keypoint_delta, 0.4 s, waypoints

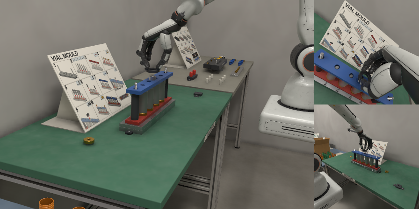R 4 262 1357, 0 100 1, -94 0 35, 27, tips 23 51 172, 36 95 176, 6 104 176, -17 115 173, -39 117 155. Base. Camera 480, 2 30 95, 100 -5 0

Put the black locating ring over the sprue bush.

R499504497486499504513500494t503517493i498493498m500491497r500500500l500501500 B500500500
